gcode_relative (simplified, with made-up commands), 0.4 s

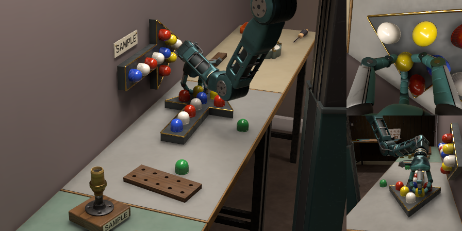R 276 -475 57, -9 -29 -95, 33 90 -30, 34, tips 0 -25 151, 23 13 150, -21 12 151. Base. Camera 330 1646 887, 2 -91 -41, -100 -2 0

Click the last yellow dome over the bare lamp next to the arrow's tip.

G91 G1 X1.4 Y-4.2 Z21.3 A0.0 B0.0 C0.0 S35.0
M100 (thumb) 0.0 -32.3 16.9
M100 (index) 38.7 21.6 27.6
M100 (middle) -37.8 21.9 27.6
